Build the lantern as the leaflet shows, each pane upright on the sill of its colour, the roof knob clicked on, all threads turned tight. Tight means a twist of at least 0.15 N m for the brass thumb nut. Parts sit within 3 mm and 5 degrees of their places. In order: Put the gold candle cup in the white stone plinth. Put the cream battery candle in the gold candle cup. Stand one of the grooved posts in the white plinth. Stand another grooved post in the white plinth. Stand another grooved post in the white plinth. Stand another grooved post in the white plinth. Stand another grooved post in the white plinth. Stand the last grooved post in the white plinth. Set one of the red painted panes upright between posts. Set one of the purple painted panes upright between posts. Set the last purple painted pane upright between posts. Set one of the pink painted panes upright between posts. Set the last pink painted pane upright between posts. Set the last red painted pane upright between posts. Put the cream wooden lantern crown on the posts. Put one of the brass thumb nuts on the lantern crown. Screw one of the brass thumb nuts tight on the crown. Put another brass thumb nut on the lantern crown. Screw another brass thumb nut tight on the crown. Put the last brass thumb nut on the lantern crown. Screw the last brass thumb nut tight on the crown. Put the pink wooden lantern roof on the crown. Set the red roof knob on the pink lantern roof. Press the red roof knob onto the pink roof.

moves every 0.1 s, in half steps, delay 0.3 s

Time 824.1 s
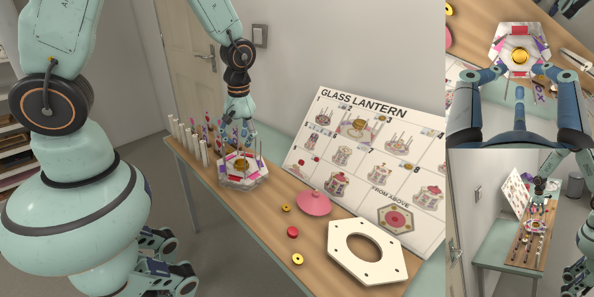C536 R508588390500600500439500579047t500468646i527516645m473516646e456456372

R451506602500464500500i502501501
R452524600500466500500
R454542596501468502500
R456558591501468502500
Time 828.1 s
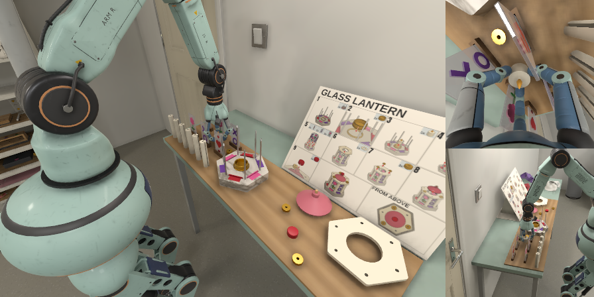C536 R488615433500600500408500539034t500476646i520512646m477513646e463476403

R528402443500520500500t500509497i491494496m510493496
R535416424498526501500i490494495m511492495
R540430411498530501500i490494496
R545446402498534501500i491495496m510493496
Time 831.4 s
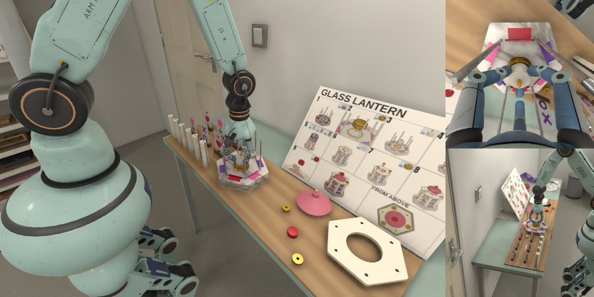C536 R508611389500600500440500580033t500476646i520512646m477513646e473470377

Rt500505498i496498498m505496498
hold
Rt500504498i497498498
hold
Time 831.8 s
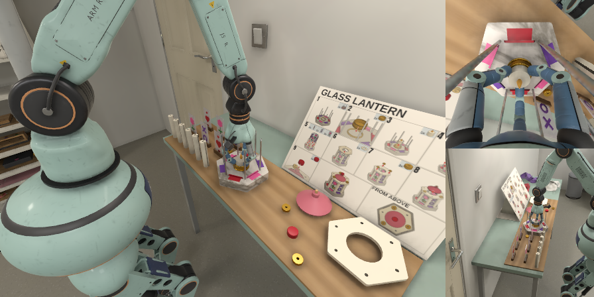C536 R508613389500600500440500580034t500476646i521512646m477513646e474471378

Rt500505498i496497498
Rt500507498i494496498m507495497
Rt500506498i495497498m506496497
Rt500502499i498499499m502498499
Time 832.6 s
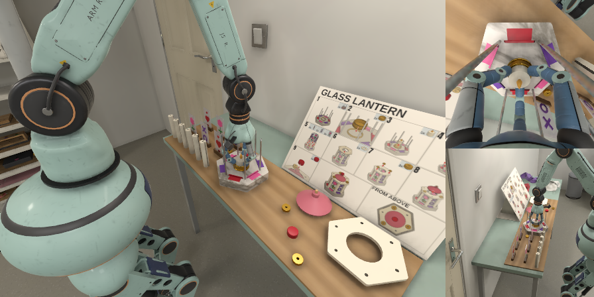C536 R508613389500600500440500580034t500475646i521512646m477513646e474471378

Rt500497500i503502500m499501500
R500498500i503502501m499500501
R500478500
R500454500
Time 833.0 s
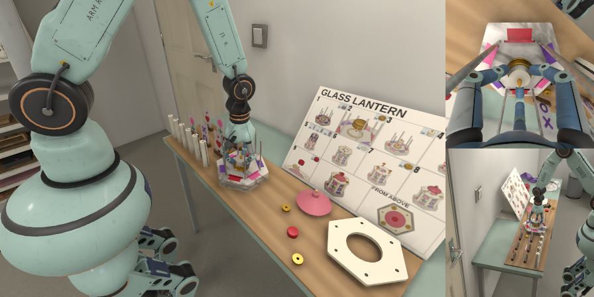C536 R508613389500600500440500580043t500471646i525514646m473515646e474471378

R498430501500502500500
R495412503500510500500t500504501i496498500m505498500
R485406507500536500500
R474414510501564502500t500504500i496498500m505498500
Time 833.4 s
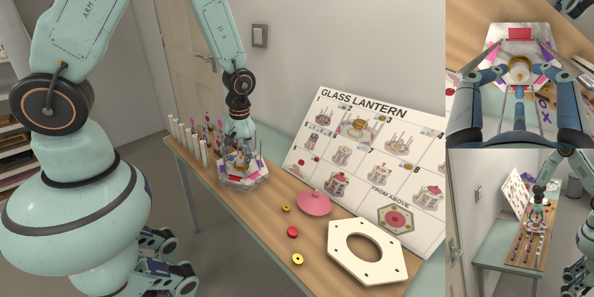C536 R508606389500600500440500580046t500469646i527515647m473515647e468465375

R467432513501582502500t500503499i496498499m505497499
R463452515499592503500t500508497i491495496m509494496
R461470516499596503500t500501500i499499500m500499500
R464478517500598500500m498501501
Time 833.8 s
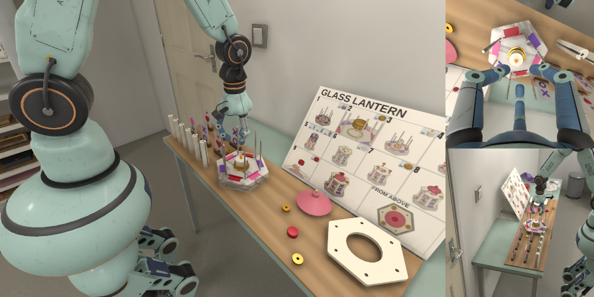C536 R504587390500600501471500596037t500473647i523513647m477513647e452454371

R461486516501598502500i504502502
R461492516501598502500
R463498515501596502500m499501500
R463504515501596502500
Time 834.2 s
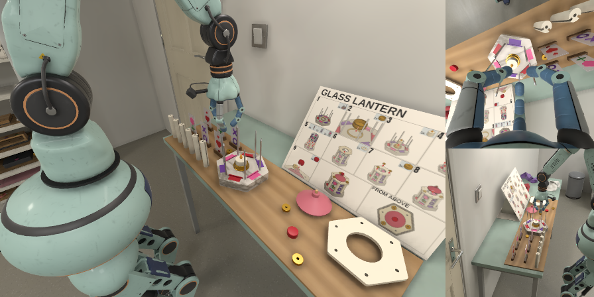C536 R496580393500600500533500594031t500476646i520511646m480511646e445451370

R461510516500596500500
R461516516500598500500
R461526516501596502500
R465536514501592502500
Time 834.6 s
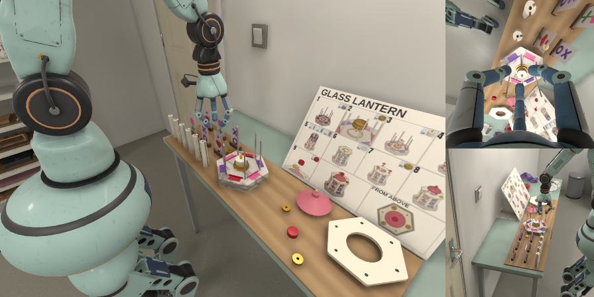C536 R488580397500600500588500547034t500475646i522512646m478513647e441450369

R470548512500576500500
R476554509502558499500
R487546506502534499500
R495532503500514500500
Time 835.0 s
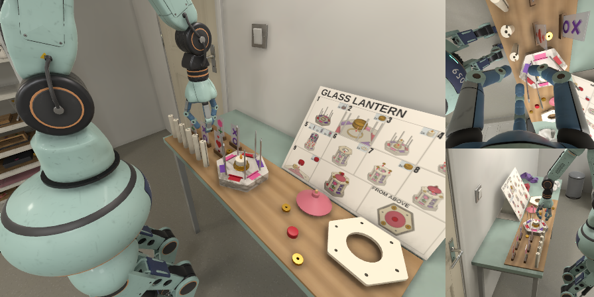C536 R479587400500600499595500470034t500475646i522513646m478513646e443451373

R498516501500504500500
hold
hold
hold
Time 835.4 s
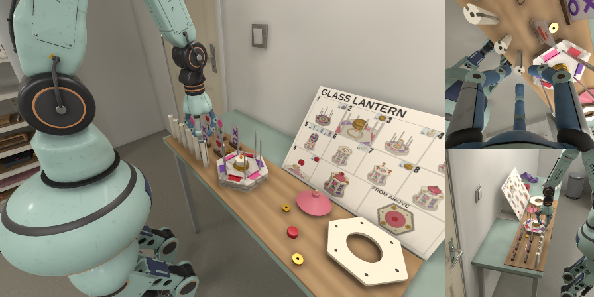C536 R476596401500600499587500450035t500475646i522513646m478513646e448454378

hold
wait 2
R502514499
R502526499
R500530500
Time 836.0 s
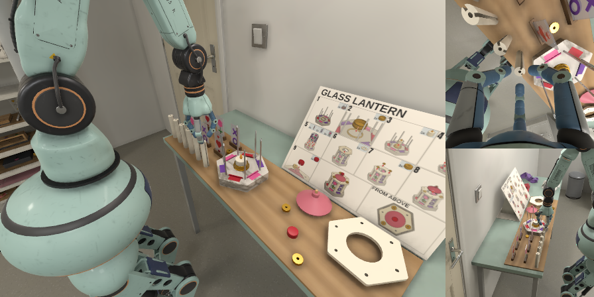C536 R476596401500600500587500450035t500475646i522513646m478513646e447454378

R500530500t500505500i496498500m504498500
R500526500
R500522500t500505500i496498500m504498500
Rt500505500i496498500m504497500
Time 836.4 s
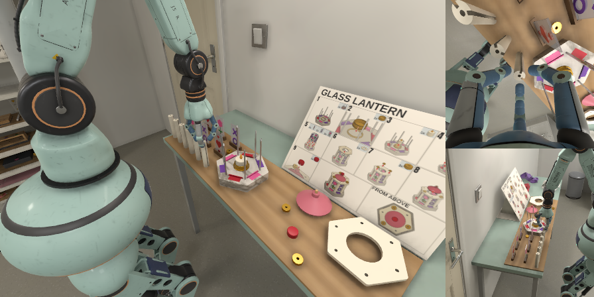C536 R476600401500600500587500450035t500475646i522513646m478513646e451457381

Ri496498500m504497500
R500500500t500502499i497498499m503498499
Rt500508497i489494495m511494495
Rt500513494i484491491m516491491
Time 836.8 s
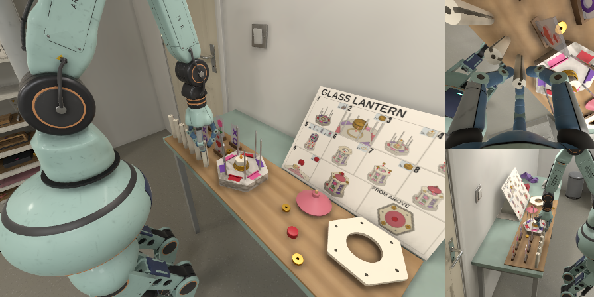C536 R476605401500600500587500450024t500481646i518510646m482510647e455460384

hold
Rt500510495i486492492m513492492
Rt500509496i488493494m512493494
R500496500t500508496i489494494m510493494
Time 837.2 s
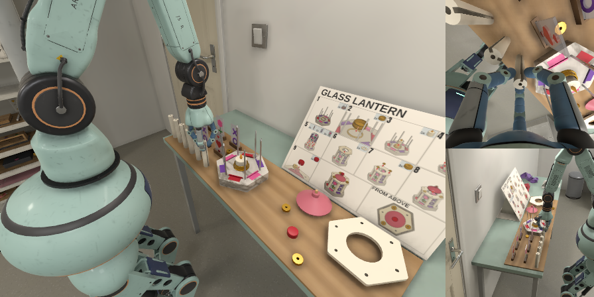C536 R476605401500600500587500450017t500485646i515508646m486508646e455460384

R500480500
R500460500m510494495
R500430500i489494495
R502408499500504500500
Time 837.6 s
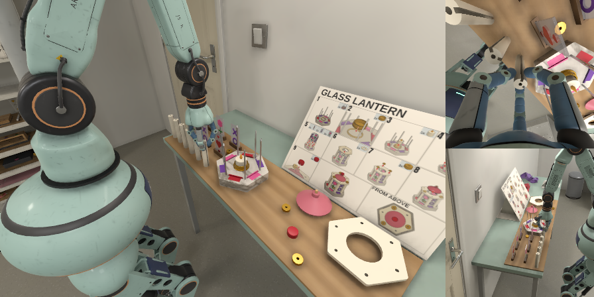C536 R476603401500600500587500450017t500484646i515508646m486508646e453459383

R511394495501512502500
R523392492501522502500
R538400487498538501500
R551414483498552501500
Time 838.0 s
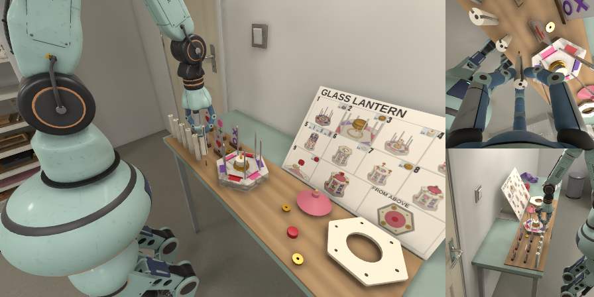C536 R477587401500600500585500448017t500484646i515508646m486508646e443452375

R556438483498556501500
R552464484498554501500
R539488489498540501500t500507497m509494495
R523500492500524500500
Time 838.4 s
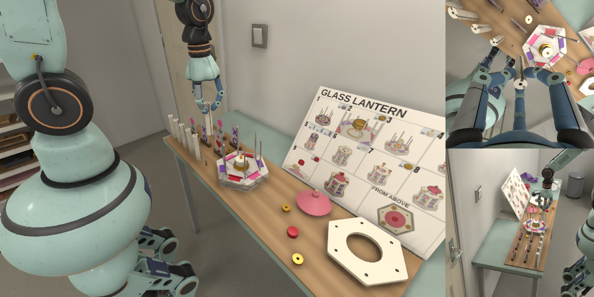C536 R485567398500600501565501424017t500484646i515508646m486508646e431446364

R511504495i490495495
hold
hold
hold
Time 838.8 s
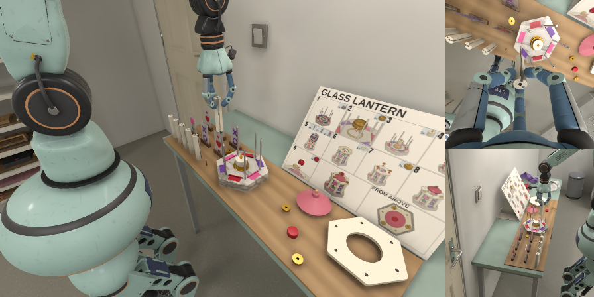C536 R493564396499600500544501410017t500484646i515508646m486508646e433447364

hold
hold
Rm508494496
hold
R500500500500502500500
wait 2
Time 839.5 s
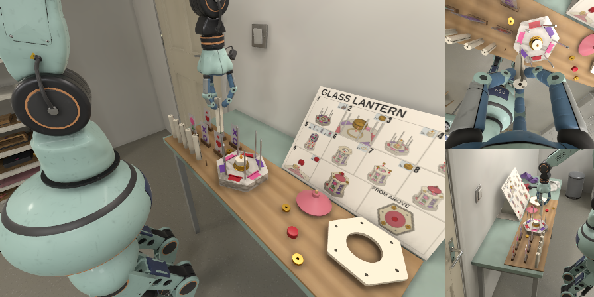C536 R493564396499600500544501410017t500484646i515508646m486508646e433447364

R501512502497504499500
R501524502496508497500
R501524502
R500518500t500507497i491495496
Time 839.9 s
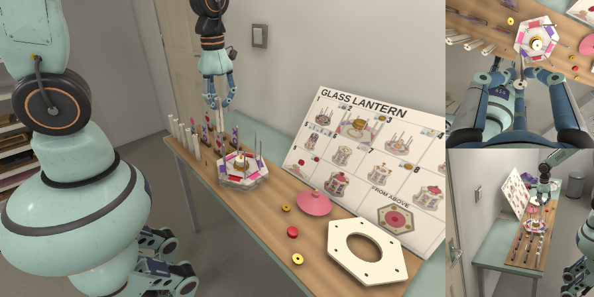C536 R493565396500600500543500409017t500484646i515509646m485508646e434447365

Rm508495496
R499502498i491495495
hold
R500500500500502500500
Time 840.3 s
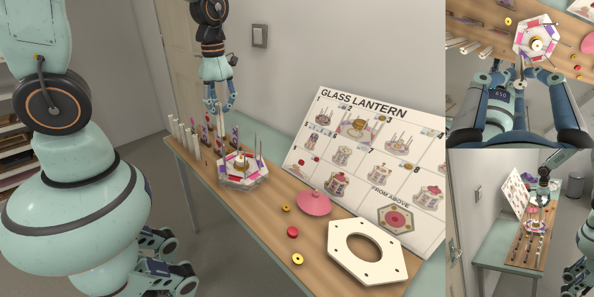C536 R493569396501600499540499408017t500484646i515509646m485508646e436448366

hold
hold
R500520500
R500542500
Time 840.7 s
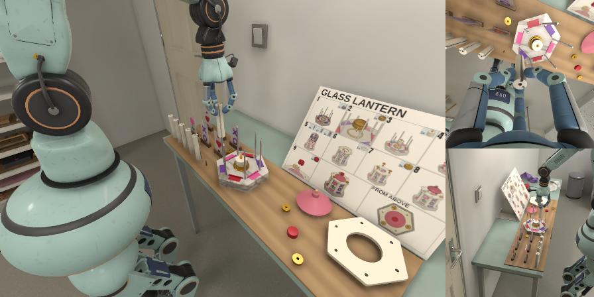C536 R493570396501600499539499408017t500484646i514509646m485508646e436448366

R501556502
R501562502
R500564500
R499562498
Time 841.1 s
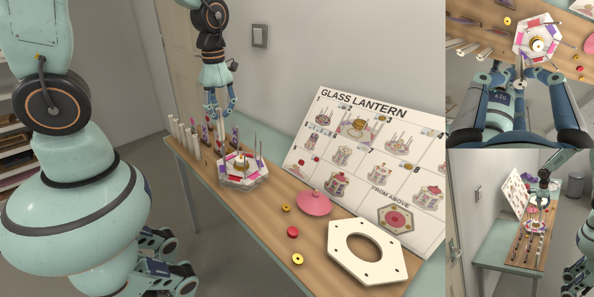C536 R493576396500600499539499408017t500484646i514509646m485508646e442450369

R500560500
R500554500
R500540500
R500524500
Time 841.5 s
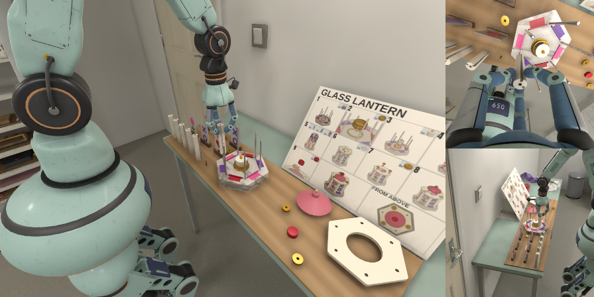C536 R493588396500600499539499408017t500484646i514509646m485508646e449454373

R499512498
hold
Ri491494495m509495495
hold
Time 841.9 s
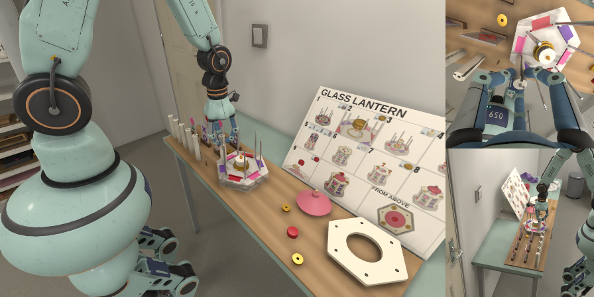C536 R493598396500600499539499408017t500484646i514509646m485508646e456458377

hold
R500500500t500504498i495497498m505497498
Rt500501500i499500500m500500501
Rt500498500i502501500m498501500
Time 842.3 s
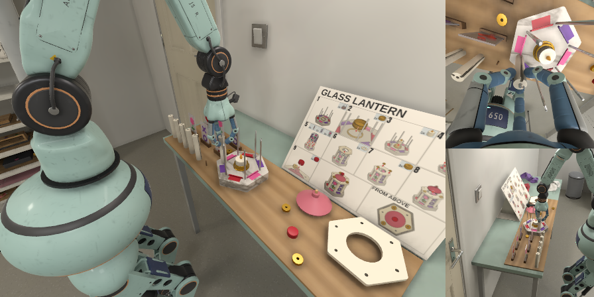C536 R493598396501600499539499408017t500484646i515508646m486508646e456458377

R500500500t500496500i503502500m496502500
Rt500496500i503502500
Rt500497500
R501496502t500497500i502501500m498501500
R501480502
R500462500m499501500
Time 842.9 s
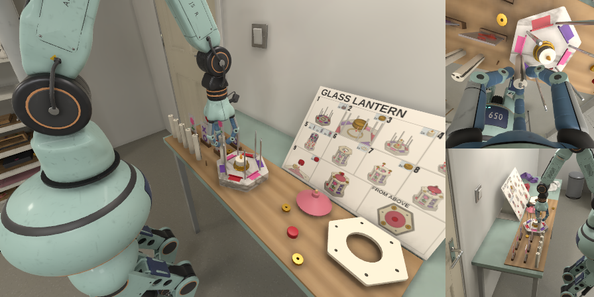C536 R493598396501600499539499408025t500480646i518510646m482510646e456458377

R499446498t500499500i501501500
R496438502500498500500t500497500i503502500m498502500
R486448509500488500500
R474464519500476500500
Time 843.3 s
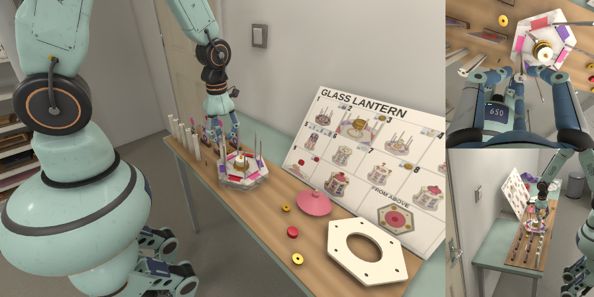C536 R493592396501600499539499408029t500477646i519511646m480511646e453456375

R450490534501458502500
R431512546499442503500
R424530551499436503500
R426542550501438502500
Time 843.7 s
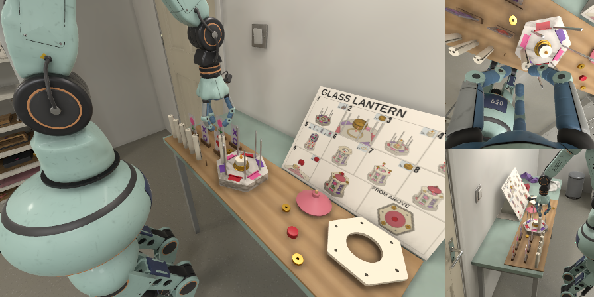C536 R489582399501600499551499414034t500475646i522513646m479513646e443451371

R441544539501450502500
R458542528502462504500
R474534516504478503500
R488524508503490501500
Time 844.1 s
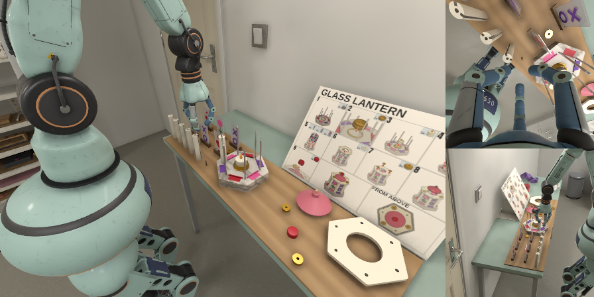C536 R471590410501600499586499449035t500475646i522513646m478513646e442452378

R495514503
hold
hold
hold
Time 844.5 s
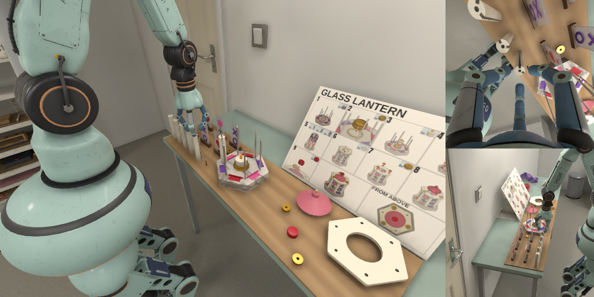C536 R468596412500600500591500459035t500475646i522513646m478513646e444455383

hold
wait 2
R500514500
R502526499
R503530501
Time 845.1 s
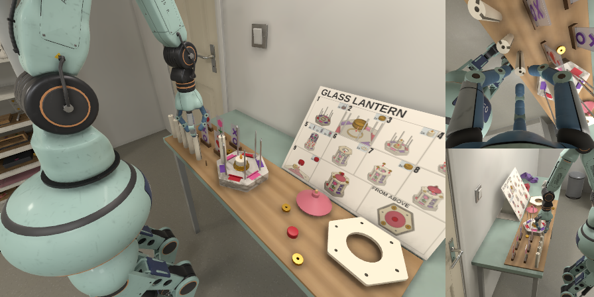C536 R468596412500600500591500459035t500475646i522513646m478513646e444455383

R501530502t500504500i496498500m504498500
R500528500i492495500
R499522498t500504500i497498500
R500512500t500504500i496498500m504498500
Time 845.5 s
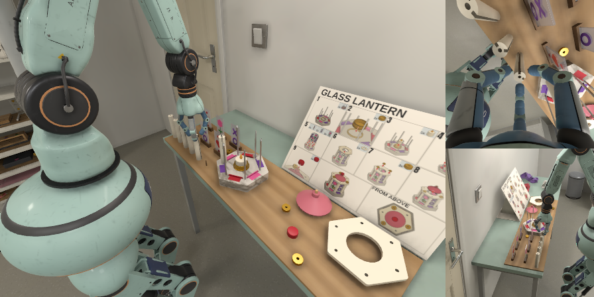C536 R468602413500600500591500459034t500475646i522513646m479512646e449458387

Rt500504500i497498500m504498500
Rt500504500m503498500
Rt500502499i496498498m504497498
Rt500508496i489493494m511493494
